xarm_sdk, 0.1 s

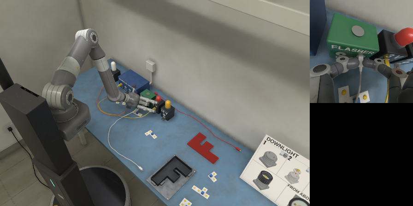R 614 -115 44, 67 -42 -61, -25 -91 34, 5, tips 0 -17 157, 30 123 158, 0 12 159, -30 125 156. Base. Camera -423 -861 1324, 59 38 -71, 54 -84 -1
arm.set_servo_cartesian([614.1, -115.5, 43.5, 150.7, -45.5, 6.5])
arm.set_gripper_position(31)
arm.move_thumb(0.0, -16.5, 157.2)
arm.move_index(30.3, 122.6, 158.2)
arm.move_middle(0.0, 12.3, 159.1)
arm.move_ring(-30.3, 125.4, 156.4)
base.move(0.0, 0.0, 0.0)

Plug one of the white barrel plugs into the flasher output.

arm.set_servo_cartesian([613.9, -116.1, 43.8, 150.7, -45.5, 6.4])
arm.set_gripper_position(0)
arm.move_thumb(0.0, -6.5, 152.3)
arm.move_index(30.3, 124.5, 157.2)
arm.move_middle(0.0, -3.8, 150.2)
arm.move_ring(-30.3, 125.3, 156.5)
base.move(-0.2, 0.0, 0.0)
